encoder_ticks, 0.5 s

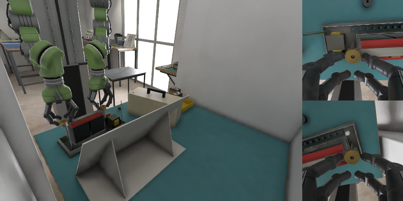R joints 4 -11 42 73 132 131 -130, 469 -224 138, 0 0 -100, -20 -98 0, 31, tips 19 -24 146, 18 23 146, -18 11 143, -18 -10 143. L joints -33 -2 48 53 138 122 -100, 457 -48 138, 0 0 -100, -1 -100 0, 30, tips 18 23 147, 18 -23 147, -18 -10 143, -18 11 142. Torso joints 834. Base. Camera 1054 -349 494, -59 67 -45, 72 69 7
2091,1918,2531,2881,3549,3544,565,31,19,-24,146,18,23,146,-18,11,143,-18,-10,143,1669,2030,2589,2647,3614,3437,915,30,18,23,147,18,-23,147,-18,-10,143,-18,11,142,834,0,0,2048

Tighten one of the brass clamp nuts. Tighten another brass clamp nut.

2108,1897,2584,2835,3565,3520,179,31,19,-24,146,18,24,146,-18,23,146,-18,-23,146,1661,2072,2526,2678,3606,3453,1296,32,18,23,147,18,-23,147,-18,-23,146,-18,23,146,834,0,0,2048
